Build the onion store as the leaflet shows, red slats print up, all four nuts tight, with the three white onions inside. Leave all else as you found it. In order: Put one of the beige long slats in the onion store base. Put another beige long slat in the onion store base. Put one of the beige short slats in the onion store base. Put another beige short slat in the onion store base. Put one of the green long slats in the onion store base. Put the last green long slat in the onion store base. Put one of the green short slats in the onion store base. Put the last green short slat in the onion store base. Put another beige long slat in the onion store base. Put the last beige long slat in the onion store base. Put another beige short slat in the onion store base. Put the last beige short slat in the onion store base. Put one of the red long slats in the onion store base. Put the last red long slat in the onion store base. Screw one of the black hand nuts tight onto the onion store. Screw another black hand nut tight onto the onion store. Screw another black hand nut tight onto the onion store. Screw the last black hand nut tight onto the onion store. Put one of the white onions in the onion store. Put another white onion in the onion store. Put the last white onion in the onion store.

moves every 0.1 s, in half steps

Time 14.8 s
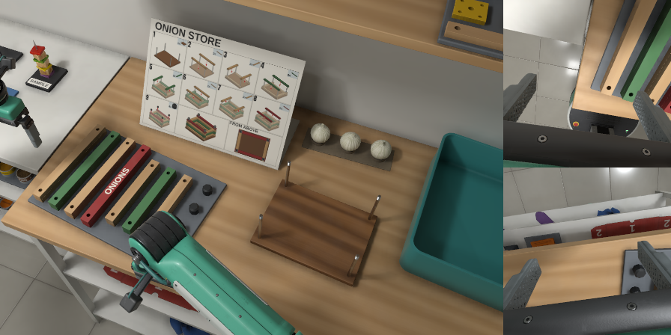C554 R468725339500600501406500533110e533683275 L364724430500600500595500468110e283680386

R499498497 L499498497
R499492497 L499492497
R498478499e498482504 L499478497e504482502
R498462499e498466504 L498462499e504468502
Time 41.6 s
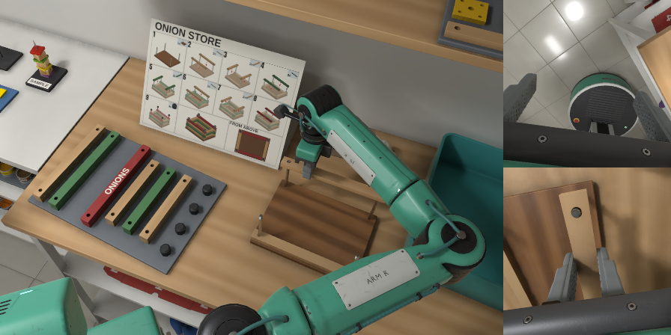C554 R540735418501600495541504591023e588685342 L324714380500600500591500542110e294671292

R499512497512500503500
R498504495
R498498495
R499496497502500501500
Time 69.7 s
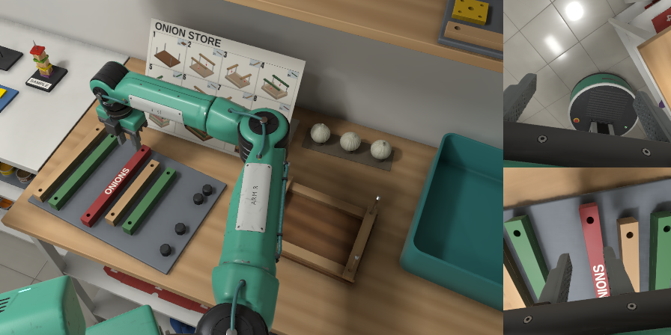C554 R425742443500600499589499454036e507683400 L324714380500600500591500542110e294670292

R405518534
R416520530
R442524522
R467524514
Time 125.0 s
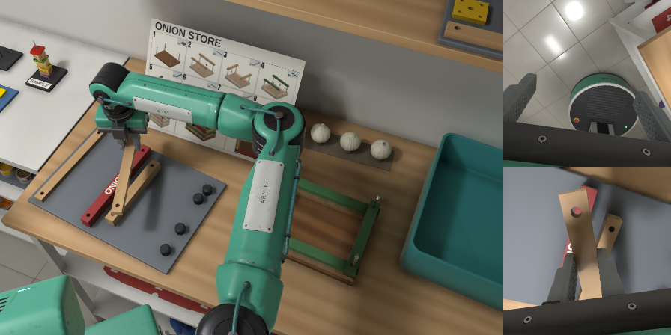C554 R433733433500600502600500502023e520677397 L324714379500600500591500542110e294671292

R600476449499464497500
R600478449499464497500
R600480449498464499500
R600482449498464499500
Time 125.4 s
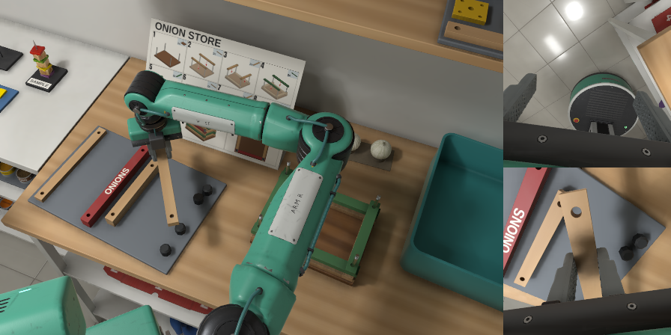C554 R454729423501600503596499527023e541676390 L324714379500600500591500542110e294671292

R601482447499464497500
R601486447499464497500
R601488447498464499500
R600490449498462499500
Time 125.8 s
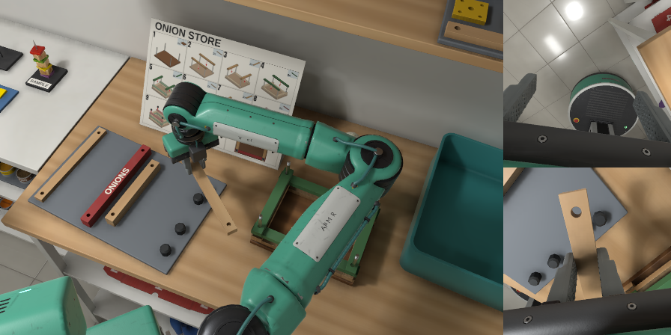C554 R475726413501600503586498551023e561678377 L324714379500600500591500542110e294671292

R600492449499462497500
R600494449499464497500
R601496447499464497500
R598498448499464497500
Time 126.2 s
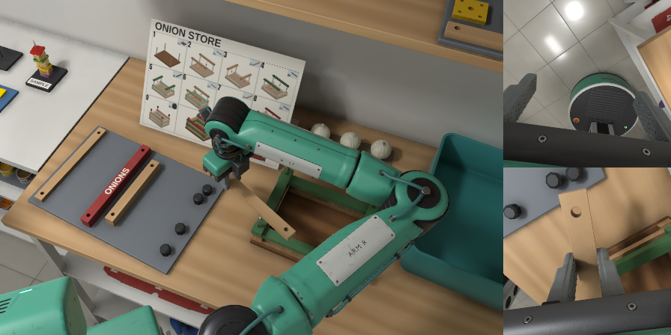C554 R496725402501600504569496572023e578681360 L324714380500600500591500542110e294671292

R598500448499464497500
R593502450499466497500
R584504455501470498500
R567506465501476498500e529518423
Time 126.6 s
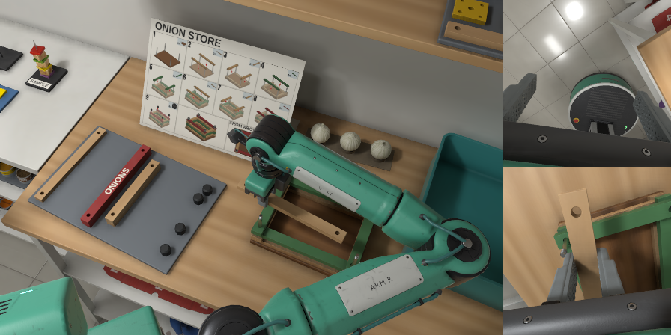C554 R516726392502600505549495587023e590685338 L324714379500600500591500542110e294671292

R547510475498484499500e517514448
R525508485498490499500e507510475
R510504493
hold
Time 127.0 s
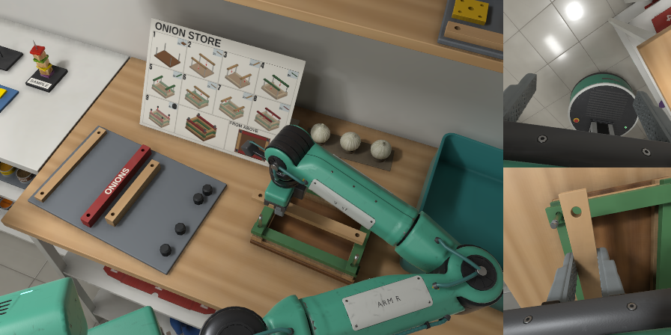C554 R523728389502600504542496591023e593688330 L324714380500600500591500542110e294671292

hold
hold
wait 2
R496496498
hold
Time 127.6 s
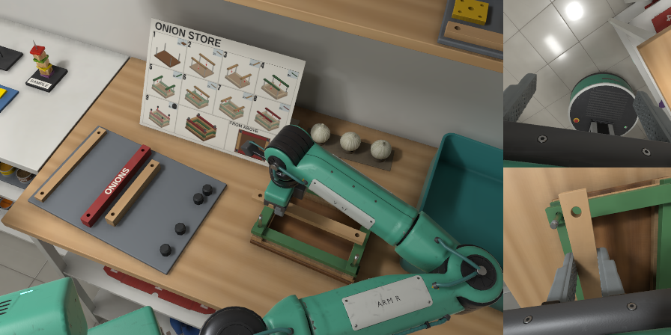C554 R522728389502600504542496591023e593688330 L324714380500600500591500542110e294671292

hold
R499498497
hold
R500498496
R500498487
R500500476
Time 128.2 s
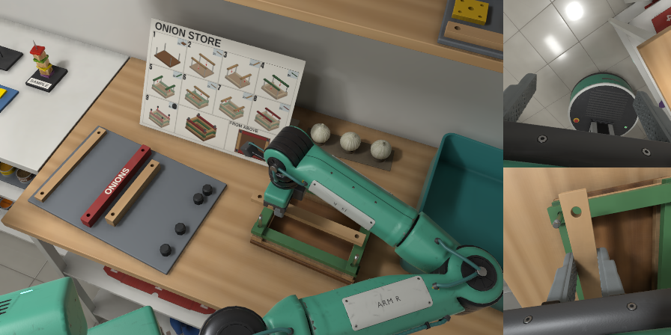C554 R522728388502600504542496591023e593688330 L324714380500600500591500542110e294671292

R502502466
R503502460500498500500
R502502466
R500502476
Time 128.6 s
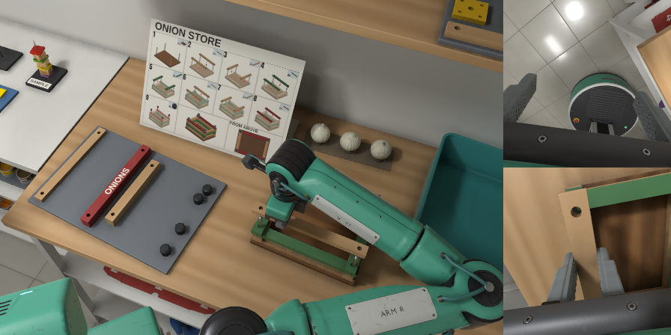C554 R523729381502600504541495591023e595689324 L324714379500600500591500542110e294671292

R499504488
R500508496
R499512497
R499514497499500497500
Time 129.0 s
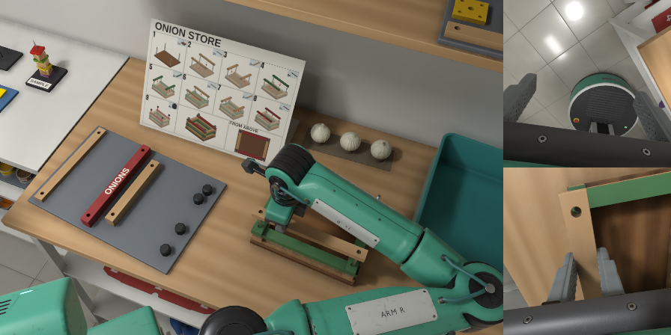C554 R523731381502600504541496591023e595689323 L324714380500600500591500542110e294671292

R499514497498500495500
R497512497497500492500
R497516497
R498520495499500502500
